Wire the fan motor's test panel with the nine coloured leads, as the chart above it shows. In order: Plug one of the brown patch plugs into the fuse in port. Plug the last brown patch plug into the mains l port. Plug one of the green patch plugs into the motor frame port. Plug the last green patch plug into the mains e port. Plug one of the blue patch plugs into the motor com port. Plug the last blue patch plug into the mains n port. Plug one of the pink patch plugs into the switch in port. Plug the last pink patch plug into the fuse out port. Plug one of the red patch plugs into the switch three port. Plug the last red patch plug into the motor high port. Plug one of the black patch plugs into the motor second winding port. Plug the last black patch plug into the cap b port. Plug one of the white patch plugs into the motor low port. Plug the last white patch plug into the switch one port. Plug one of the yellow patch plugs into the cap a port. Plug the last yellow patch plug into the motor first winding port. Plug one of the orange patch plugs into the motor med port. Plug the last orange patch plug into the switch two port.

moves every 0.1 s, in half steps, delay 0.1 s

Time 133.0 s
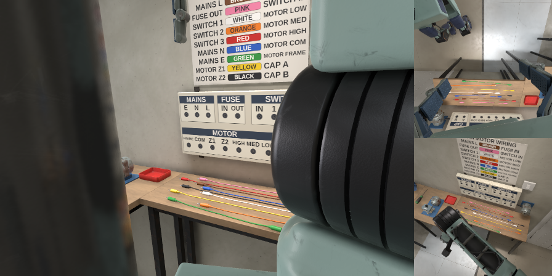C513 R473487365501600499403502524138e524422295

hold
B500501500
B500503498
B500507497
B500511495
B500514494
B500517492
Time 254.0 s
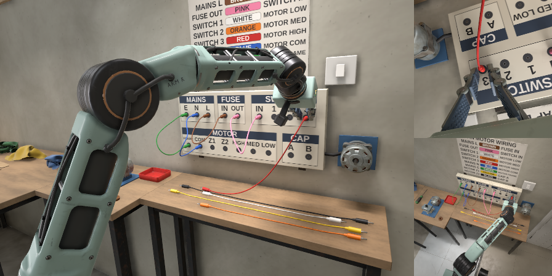C513 R571533446543550575414499550020e470504342

R479474472500498498497
R454482463500488498500
R431502466500476500500
R419524476500468502500
R417540485498464502500
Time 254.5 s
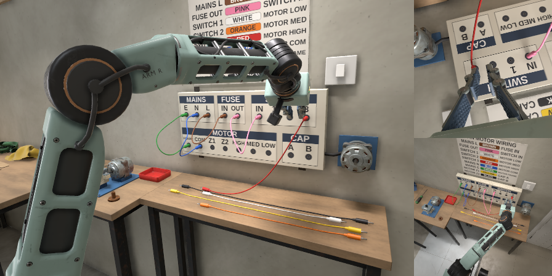C513 R557531438532549581407500537017e462500333

R420554492498462500500
R426560495500462500500
R438570497500462502500
R451574500500464502500
R460580505500464500500
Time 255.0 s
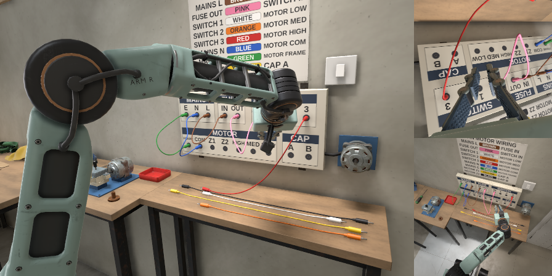C513 R538550437501549587400500501017e462500331

R465578514500462500500
R466576520500462502500
R467576525500464502500
R462576532500464500500
R457576537500464500500
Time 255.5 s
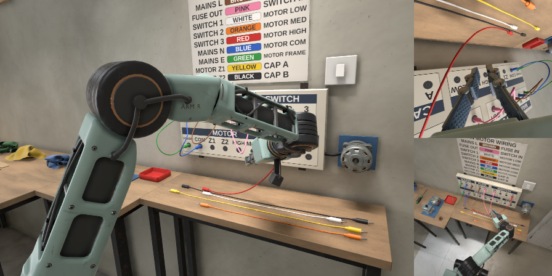C513 R528571444471549582406500466017e479507338

R452570540498464500500
R448564544498464500500
R438558552500464500500
R434548553500464500500
R428536552498464498500
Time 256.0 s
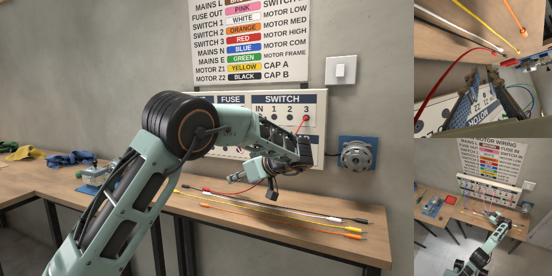C513 R514586455447549569420500439017e492519351

R430526551498468498500
R444516541500476500500
R460510530500482500500
R479504515500490500500
hold
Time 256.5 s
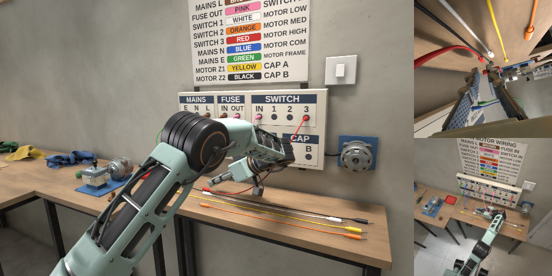C513 R501590465434550556435500424017e494528361

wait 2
R500500500
hold
R497500504
R483502517
R471508527
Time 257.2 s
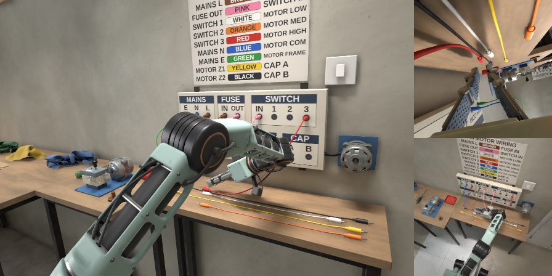C513 R500590465434550556435500424017e494528362

R476518522
R488524510
R497528504
R500524500
R500514500
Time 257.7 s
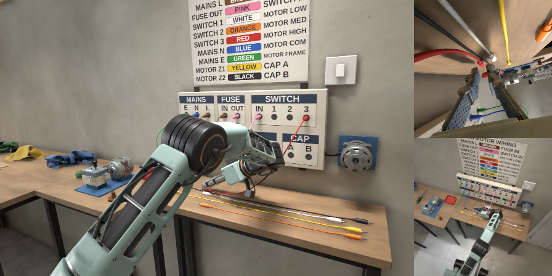C513 R496596469434550556435500424017e494530364

hold
hold
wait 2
R500498500
hold
R500500500500500500482
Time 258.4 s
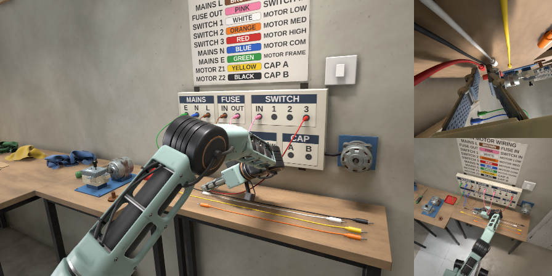C513 R496596469434550556435500424017e494530364

hold
hold
hold
hold
hold
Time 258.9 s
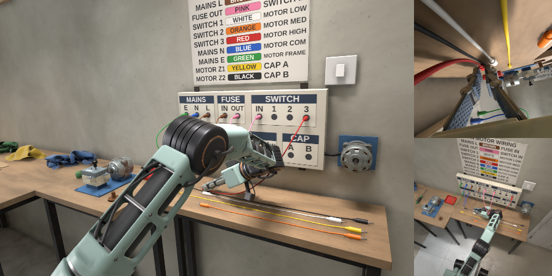C513 R496596469434550556435500424010e494530364

R500482500
R500466500
R500462500
R500472500
R500482500
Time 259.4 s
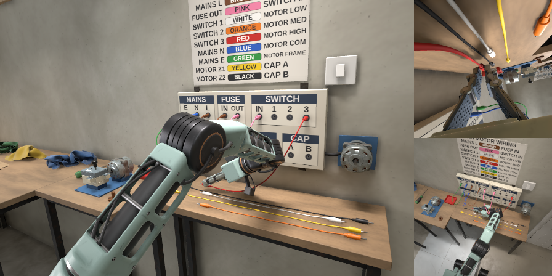C513 R496590469434551556435500424010e492527363

hold
hold
hold
R516496480502506502500
R534492457502512502500
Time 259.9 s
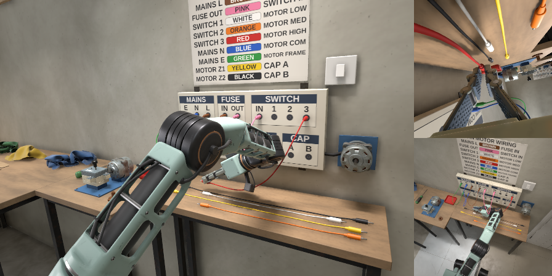C513 R498588467435549558433500426010e492526362

R548482435504520503500e485456447
R552478426502528502500e473444436
R548472425500534500500
R538472436500534500500
R525472448500534500500
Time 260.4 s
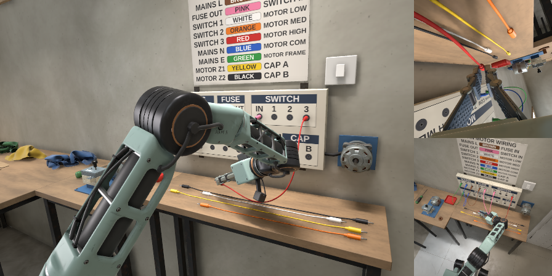C513 R509583450452547574416500445010e484512345

R520472457498534500500
R511472463498534500500
R505474470498536500500
R502474478496536499500
R499476484494536499500
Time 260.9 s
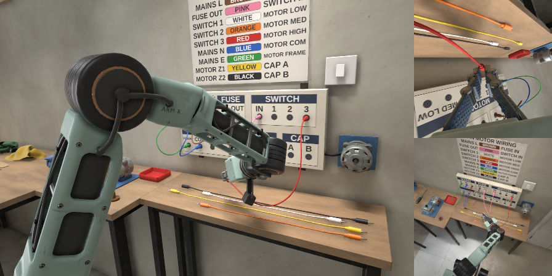C513 R512575440482549585402500480010e465501333

R496478487492534499500
R495478491492534499500
R496480497492536501500
R495482503490536500500
R494484509488534500500
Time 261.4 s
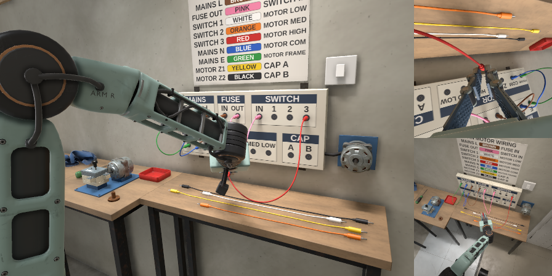C513 R511570439508555583400500510010e447497326

R493486515489534502500
R490486521491534503500
R490484523494532501500
R492486523498528502500
R492486521502524502500
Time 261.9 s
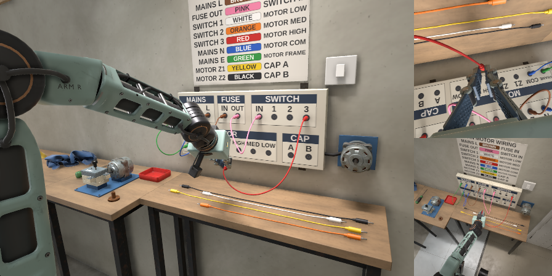C513 R509566444532561572408500540010e440496324

R491486519502522500500
R490488521502522498500
R497490526504518499500
R501490531506516499500
R501492531506514499500
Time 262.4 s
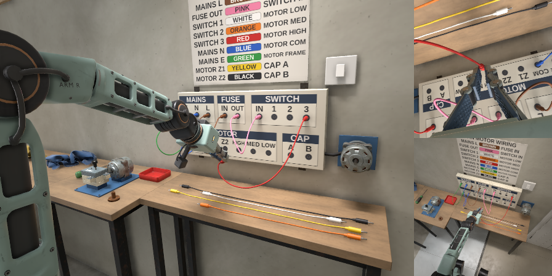C513 R508563451545559568417500555010e441496327

R504490535507512497500
R526496551509504494500e571510525
R545506569512492492500e593518537
R548512559511486494500e578518532
R531514542507486497500e551514523
